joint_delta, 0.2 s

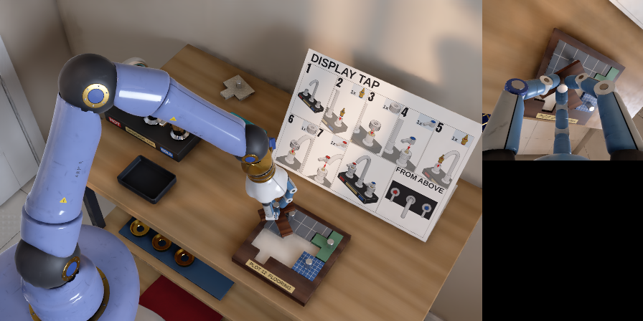R joints -3 29 -41 115 32 31 39, 465 -248 87, 20 -17 -97, -13 -98 14, 9, tips 0 -13 145, 9 7 144, -13 5 145. Torso joints 489. Base. Camera -199 -572 1212, 51 32 -79, 53 -85 0

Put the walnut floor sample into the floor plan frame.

R462530443488522517577491t499513493i488492493m519490489 B500500500
